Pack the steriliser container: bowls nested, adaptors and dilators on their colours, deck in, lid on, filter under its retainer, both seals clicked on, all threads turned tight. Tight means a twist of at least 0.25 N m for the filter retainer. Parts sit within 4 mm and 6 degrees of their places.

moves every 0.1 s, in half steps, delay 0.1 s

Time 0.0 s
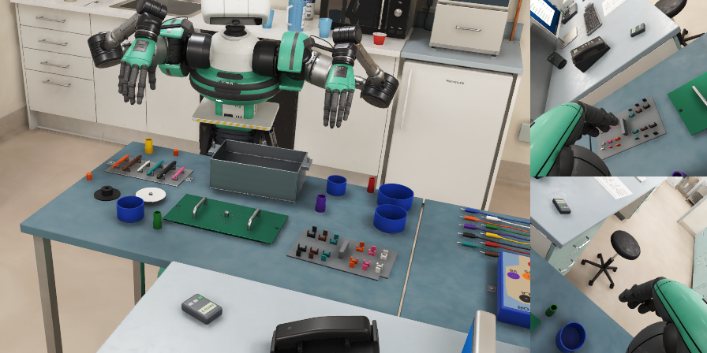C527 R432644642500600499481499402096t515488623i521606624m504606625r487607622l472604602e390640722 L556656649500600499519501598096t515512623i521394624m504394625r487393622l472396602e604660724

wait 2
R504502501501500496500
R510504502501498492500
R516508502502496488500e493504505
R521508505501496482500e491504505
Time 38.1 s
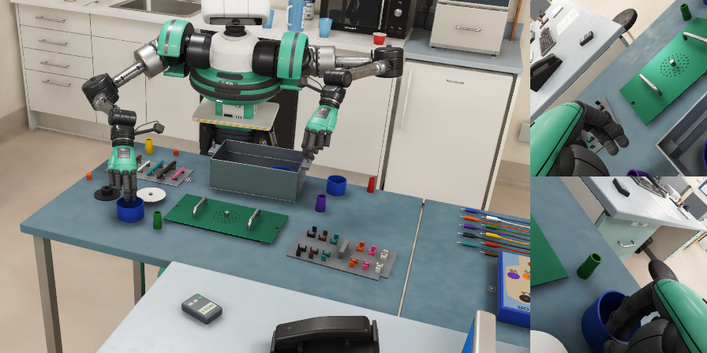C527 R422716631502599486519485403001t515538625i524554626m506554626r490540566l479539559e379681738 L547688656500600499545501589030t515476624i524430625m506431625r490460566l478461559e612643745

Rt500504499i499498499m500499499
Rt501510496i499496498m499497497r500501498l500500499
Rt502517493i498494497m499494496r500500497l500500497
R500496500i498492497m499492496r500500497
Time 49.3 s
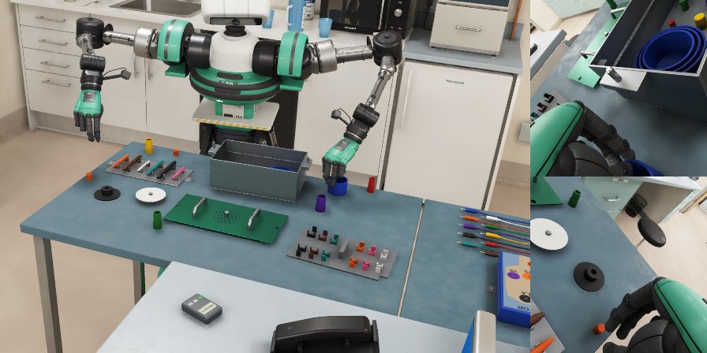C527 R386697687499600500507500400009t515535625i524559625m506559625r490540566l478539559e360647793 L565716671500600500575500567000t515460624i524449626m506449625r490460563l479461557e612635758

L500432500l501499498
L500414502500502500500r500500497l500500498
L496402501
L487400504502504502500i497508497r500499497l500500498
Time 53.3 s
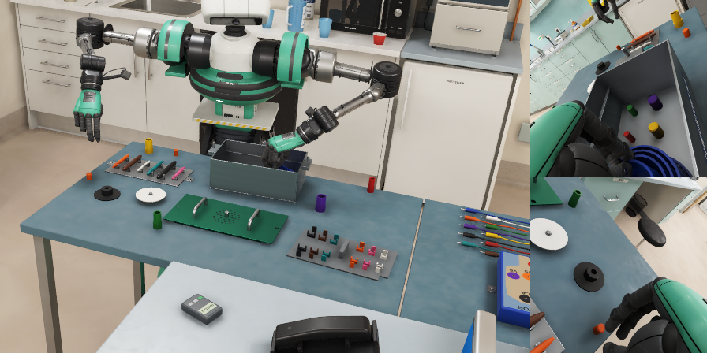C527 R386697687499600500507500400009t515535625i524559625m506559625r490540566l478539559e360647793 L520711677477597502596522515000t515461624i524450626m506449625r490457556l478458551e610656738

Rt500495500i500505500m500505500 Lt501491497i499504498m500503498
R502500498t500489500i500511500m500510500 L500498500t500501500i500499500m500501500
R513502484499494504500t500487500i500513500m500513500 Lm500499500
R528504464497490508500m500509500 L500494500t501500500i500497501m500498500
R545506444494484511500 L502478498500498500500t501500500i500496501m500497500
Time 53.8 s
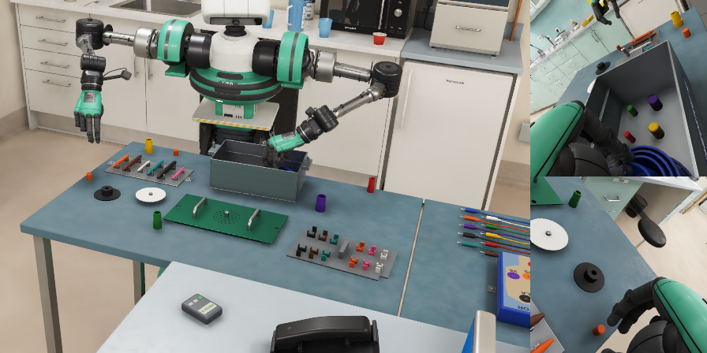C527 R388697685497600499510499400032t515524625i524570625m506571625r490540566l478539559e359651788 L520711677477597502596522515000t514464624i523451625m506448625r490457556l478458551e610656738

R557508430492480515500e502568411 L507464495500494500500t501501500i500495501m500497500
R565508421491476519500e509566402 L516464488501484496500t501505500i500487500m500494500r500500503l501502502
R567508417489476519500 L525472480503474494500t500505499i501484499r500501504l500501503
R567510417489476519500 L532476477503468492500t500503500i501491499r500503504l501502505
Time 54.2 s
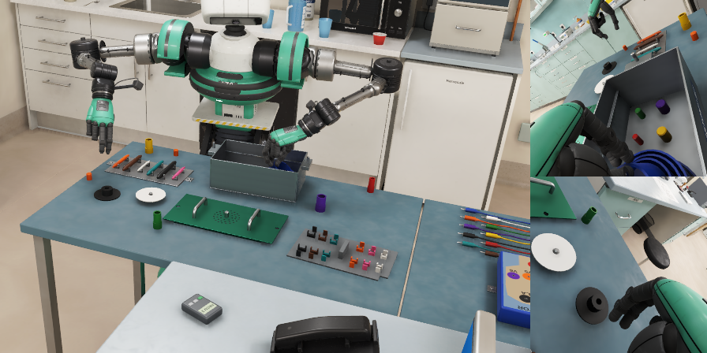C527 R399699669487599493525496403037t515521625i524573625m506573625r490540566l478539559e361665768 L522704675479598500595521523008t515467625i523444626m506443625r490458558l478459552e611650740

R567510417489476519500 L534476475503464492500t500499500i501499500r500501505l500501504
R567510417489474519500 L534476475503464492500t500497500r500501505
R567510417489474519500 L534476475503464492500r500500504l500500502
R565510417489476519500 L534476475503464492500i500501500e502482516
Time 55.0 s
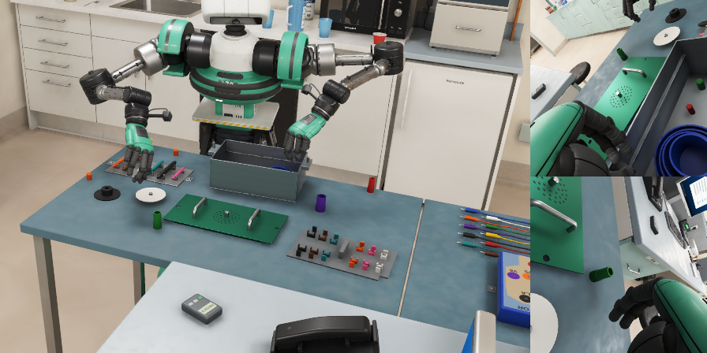C527 R428703633467590471559495419037t515521625i524573625m506573625r490540566l478539559e383676732 L537695664491600497572508569010t515466624i524440626m506441625r490460566l479460559e611639747

R563510417489474517500 L535476473503464492500
R560510424490478515500 L532478475503468492500
R551512433490480515500 L527480480503472492500
R533520457493486509500 L521484485501476494500
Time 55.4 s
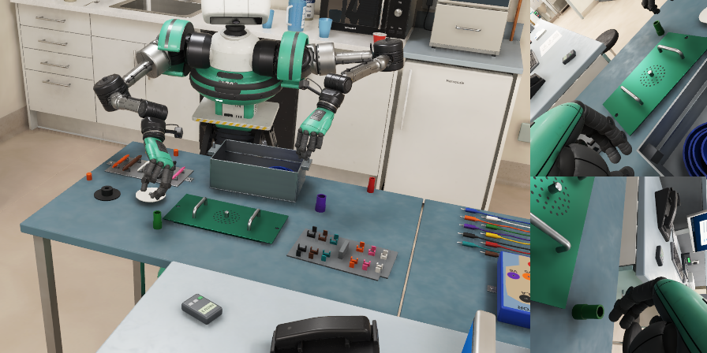C527 R441705616462583460572499431037t515521625i524573625m506573625r490540566l478539559e398675720 L544690659497600499554503584010t515466624i524440626m506441625r490460566l478461560e611639746

R513528480495494503500 L514488490501484496500
R501522494 L507494495500492498500
hold
hold
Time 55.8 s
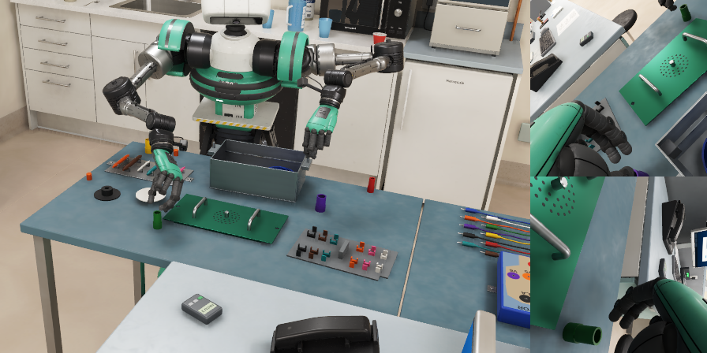C527 R444709611462581456575500434037t515521625i524573625m506573625r490540566l478539559e401676719 L547688656499600499545501590010t515466624i524440626m506441625r490460566l478461560e611639745

hold
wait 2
L498500502
L498502502
hold
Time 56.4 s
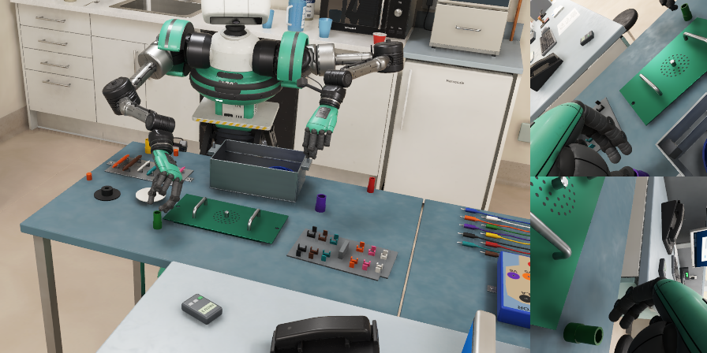C527 R444709611462581456575499434037t515521625i524573625m506573625r490540566l478539559e400676719 L547688657500600499545501589010t515466624i524440626m506441625r490460566l478461560e611639745

hold
hold
L495500505500508500500t500506500i500495500m500494500
L491502509500516502500t500511500i500489500m500488500
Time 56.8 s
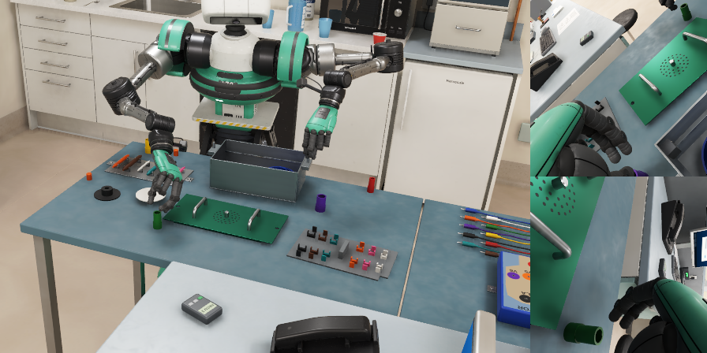C527 R444709611462581456575499434037t515521625i524573625m506573625r490540566l478539559e400676719 L547689657500600499547501588012t515467624i524439626m506440625r490460566l478461560e611639745

L486504514497522504500t500514500i500487500m500486500
L481506515497528506500
L477508519497532508500t500505500
L477510519497534508500
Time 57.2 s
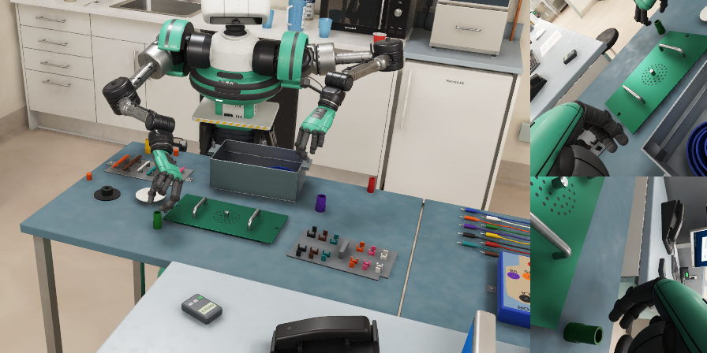C527 R444709611462581456575499434037t515521625i524573625m506573625r490540566l478539559e400676719 L543690660495600498563505578039t515480624i524426626m506426625r490460566l478461560e611638747

L477510521497534508500
L477510521497534508500
L477508519497536506500
L477508519497536506500
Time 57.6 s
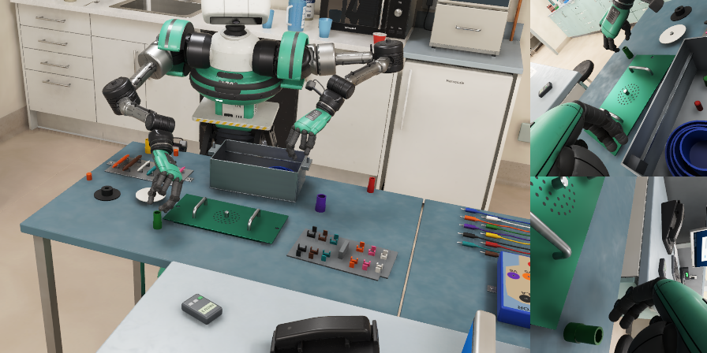C527 R444709611462581456575499434037t515521625i524573625m506573625r490540566l478539559e400676719 L538692664490599497580510559040t515481624i524426626m506426625r490460566l478461560e612641746

L477510521499534508500
L477510519497534508500
L477510519497536508500
L479510521497536506500
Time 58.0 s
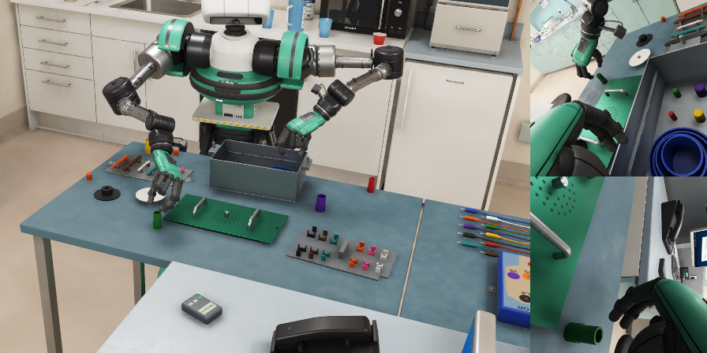C527 R444709611462581456575499434037t515521625i524573625m506573625r490540566l478539559e400676719 L532694669484599498592515536040t515481624i524426626m506426625r490460566l478461560e612645744

L479510519497534506500
L477508519497534508500
L477508519497534508500
L477510519497534506500
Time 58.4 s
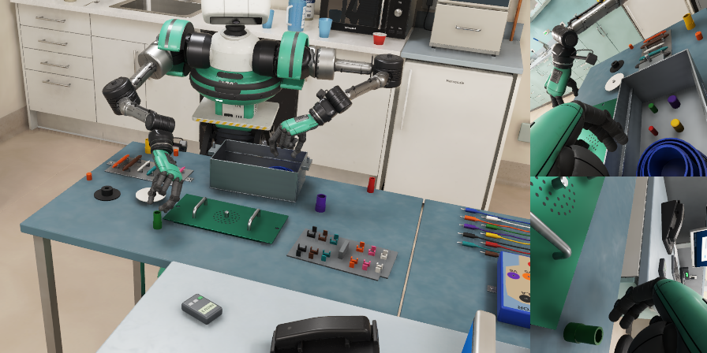C527 R444709611462581456575499434037t515521625i524573625m506573625r490540566l478539559e400676719 L527696673479598500597521512040t515481624i524426626m506426625r490460566l478461560e611651739

L477510519499534506500
L477512519499534506500
L481520515497530506500
L484532514497524504500
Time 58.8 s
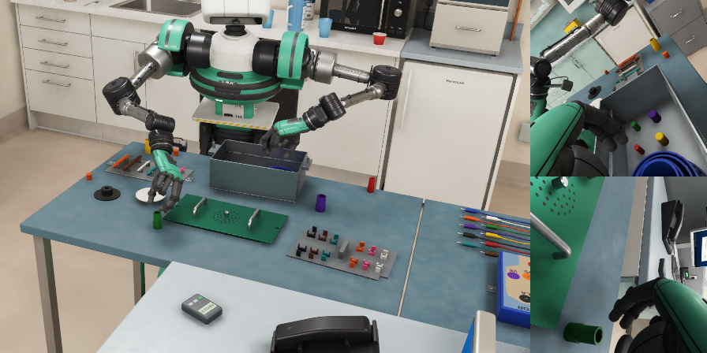C527 R444709611462581456575499434037t515521625i524573625m506573625r490540566l478539559e400676719 L523700677476597504596525488040t515481624i524426626m506426625r490460566l478461560e608659734

L491538509500514502500
L497536504
L500522500
hold
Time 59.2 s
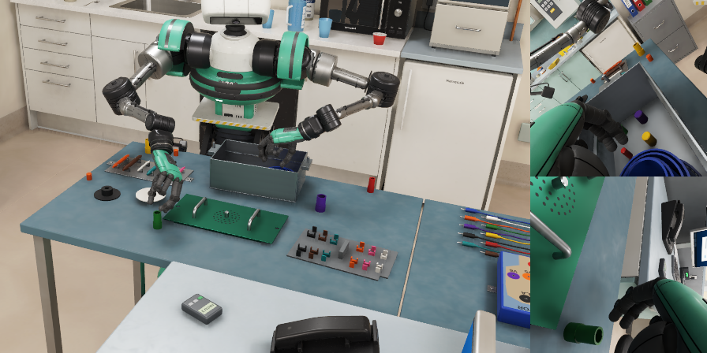C527 R444709611462581456575499434037t515521625i524573625m506573625r490540566l478539559e400676719 L521707678475597505595526481040t515481624i524426626m506426625r490460566l478461560e607663732

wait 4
L500498500
hold
hold
hold
L500514500
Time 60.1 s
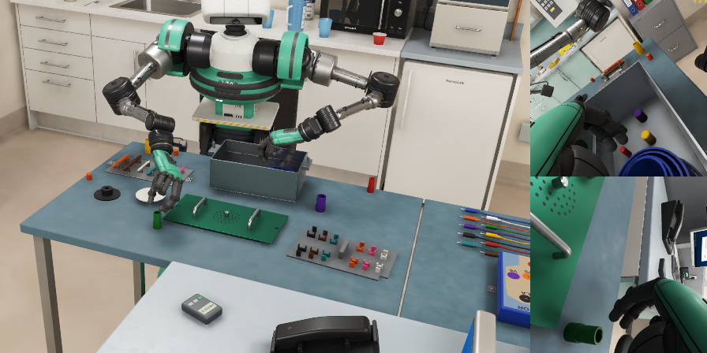C527 R444709611462581456575499434037t515521625i524573625m506573625r490540566l478539559e400676719 L521706678475597505595526482040t515481624i524426626m506426625r490460566l478461560e607663732

L500528500
L502532498500500502500
L502524498
L502512498
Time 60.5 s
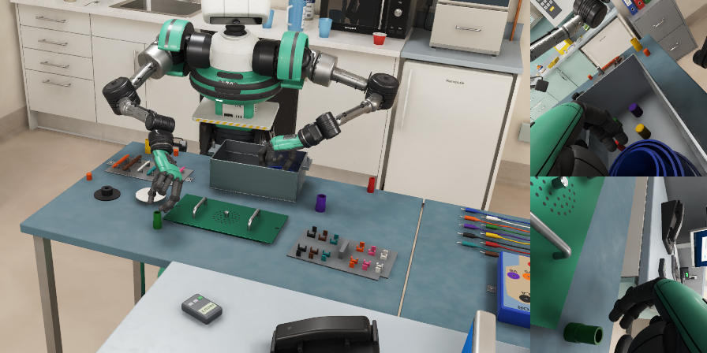C527 R444709611462581456575499434037t515521625i524573625m506573625r490540566l478539559e400676719 L522712677474596505595526482040t515481624i524426626m506426625r490460566l478461560e607664732

L505502497
L507498495
L507498495
L505500497
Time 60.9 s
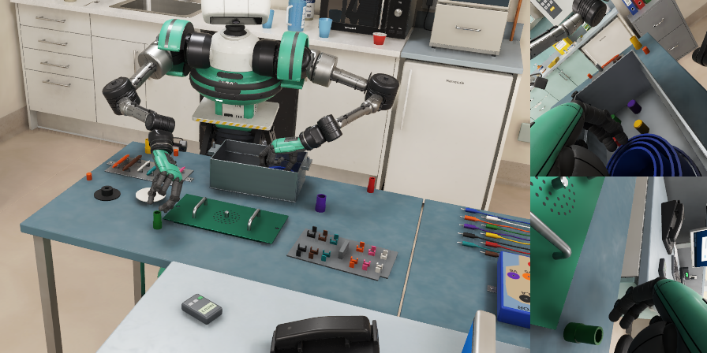C527 R444709611462581456575499434037t515521625i524573625m506573625r490540566l478539559e400676719 L523713676474596505595526482040t515481624i524426626m506426625r490460566l478461560e607665732

hold
hold
hold
L484498510
L471500516
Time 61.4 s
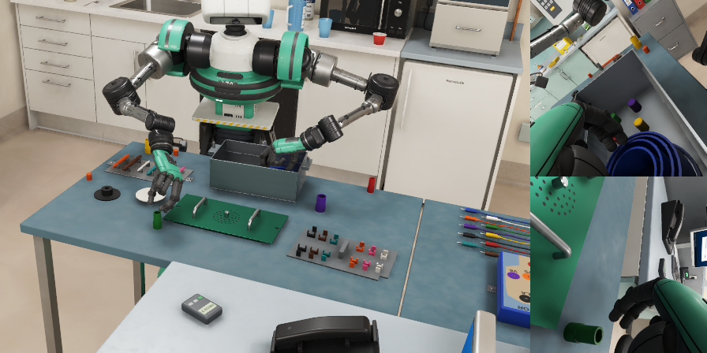C527 R444709611462581456575499434037t515521625i524573625m506573625r490540566l478539559e400676719 L523713676474597505595526482040t515481624i524426626m506426625r490460566l478461560e607665732

L469500517
L474500514
L482500509
L489500506
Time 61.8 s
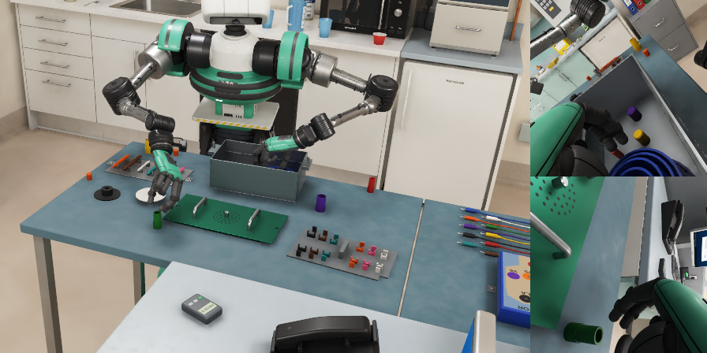C527 R444709611462581456575499434037t515521625i524573625m506573625r490540566l478539559e400676719 L517713680474596505595526482040t515481624i524426626m506426625r490460566l478461560e606666731

L493498503
L494498501
L496500501
hold
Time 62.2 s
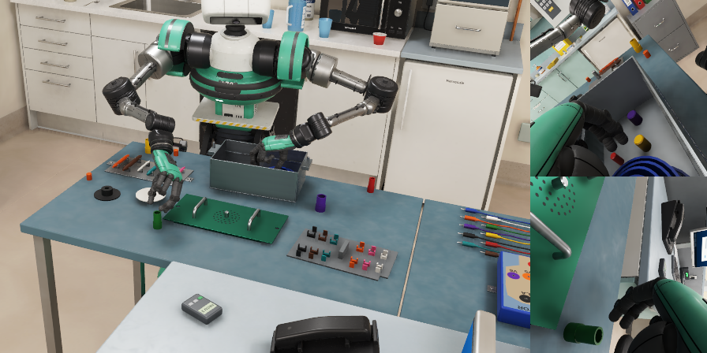C527 R444709611462581456575499434037t515521625i524573625m506573625r490540566l478539559e400676719 L515713680474596505595526482040t515481624i524426626m506426625r490460566l478461560e606667731

hold
hold
L504492499
L508482499
L506466499
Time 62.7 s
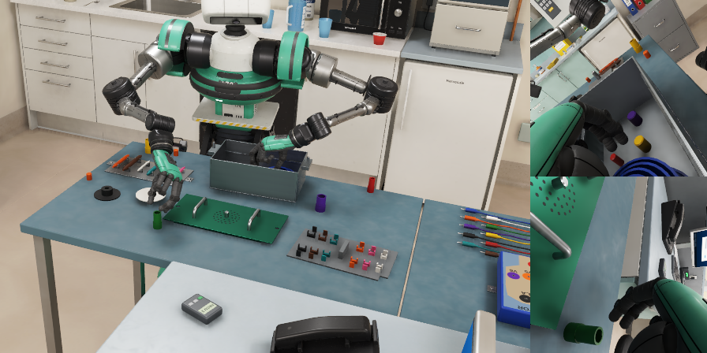C527 R444709611462581456575499434037t515521625i524573625m506573625r490540566l478539559e400676719 L516712680474596505595526482040t515481624i524426626m506426625r490460566l478461560e606666731

L502450500
L500430500
L506416501498500498500
L532424501496498497500
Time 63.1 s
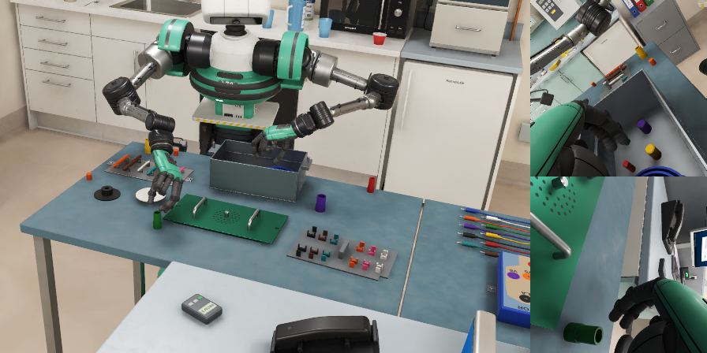C527 R444709611462581456575499434037t515521625i524573625m506573625r490540566l478539559e400676719 L516700680474596505595526482040t515481624i524426626m506426625r490460566l478461560e607662731

L562446502495498495500
L585480503493500493500
L595506503493500493500
L597520501493500493500e510432554
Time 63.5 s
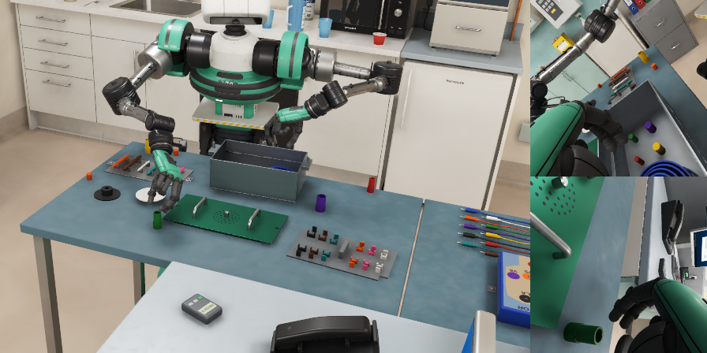C527 R444709611462581456575499434037t515521625i524573625m506573625r490540566l478539559e400676719 L530691680478598500596521481040t515481624i524426626m506426625r490460566l478461560e611647742

L597522499491500493500
L599522499491498493500
L599522501491498493500
L599522501491500491500
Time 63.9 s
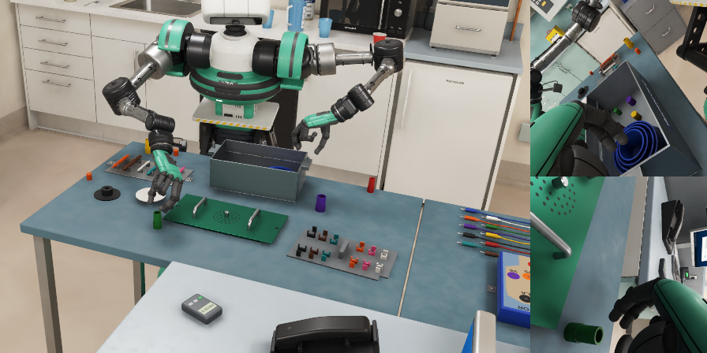C527 R444709611462581456575499434037t515521625i524573625m506573625r490540566l478539559e400676719 L552696680483598493597515481040t515481624i524426626m506426625r490460566l478461560e612636752

L599522501491500491500
L599524501491500491500
L597524501491500491500
L597522501493498491500
